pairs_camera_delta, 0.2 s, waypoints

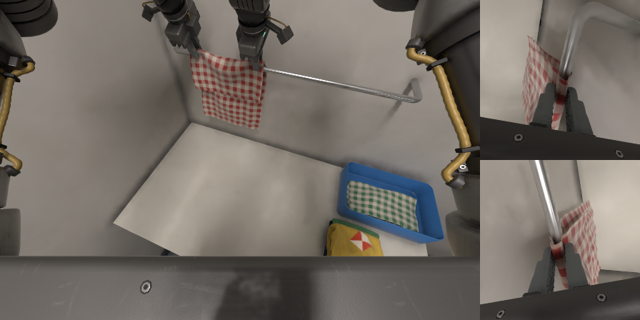R 54 -295 541, 16 19 97, -34 93 -12, 15. L -144 -360 585, 16 18 97, 34 -93 12, 16. Base. Head 0 56. Camera 759, 0 -56 -83

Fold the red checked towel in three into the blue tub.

R: position x=+1 y=-1 z=+1 rotation rx=+0.4 ry=+0.0 rz=+0.0 grip=-2 | L: position x=+0 y=-1 z=+0 grip=-3 | base forward=+0 left=+0 turn_left=+0.0
